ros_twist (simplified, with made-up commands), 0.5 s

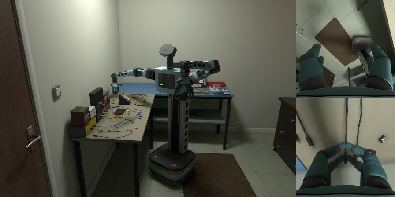R 113 -777 854, -1 1 -100, 90 43 0, 0, tips 19 -5 128, 19 5 128, -19 10 130, -19 -10 130. L 410 366 1135, 0 0 -100, -1 -100 0, 112, tips 19 66 131, 19 -66 131, -19 -66 131, -19 66 131. Base. Camera 1713 1153 1600, -71 -63 -31, -66 75 -1

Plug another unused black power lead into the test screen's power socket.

right_twist: {linear: {x: -0.020, y: 0.048, z: 0.139}, angular: {x: -0.01, y: 0.00, z: 0.00}}
right_gripper: {position: 0.000}
right_thumb: {thumb_x: 0.000, thumb_y: 0.000, thumb_z: 0.000}
right_index: {index_x: 0.000, index_y: 0.000, index_z: 0.000}
right_middle: {middle_x: 0.000, middle_y: -0.001, middle_z: -0.002}
right_ring: {ring_x: 0.000, ring_y: 0.000, ring_z: 0.000}
left_twist: {linear: {x: 0.000, y: 0.000, z: 0.000}, angular: {x: 0.00, y: 0.00, z: 0.00}}
left_gripper: {position: 0.112}
left_thumb: {thumb_x: 0.000, thumb_y: 0.000, thumb_z: 0.000}
left_index: {index_x: 0.000, index_y: 0.000, index_z: 0.000}
left_middle: {middle_x: 0.000, middle_y: 0.000, middle_z: 0.000}
left_ring: {ring_x: 0.000, ring_y: 0.000, ring_z: 0.000}
cmd_vel: {linear: {x: 0.000, y: 0.000}, angular: {z: 0.000}}
